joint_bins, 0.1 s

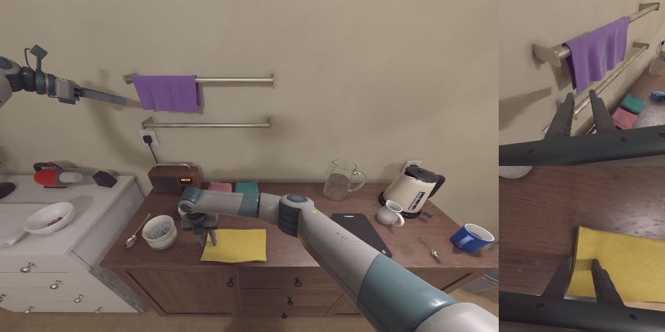R joints 67 -10 -88 72 65 -93 82, 536 175 127, 0 -9 -100, 0 -100 9, 38. L joints 98 55 -69 47 123 -71 -51, 816 503 635, 66 -62 -42, -68 -73 0, 30. Torso joints 750. Base. Head 0 35. Camera 145 4 800, 82 0 -58, 0 -100 0

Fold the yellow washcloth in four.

128 128 128 128 128 128 128 76 128 128 128 128 128 128 128 61 128 128 128 128 128 128
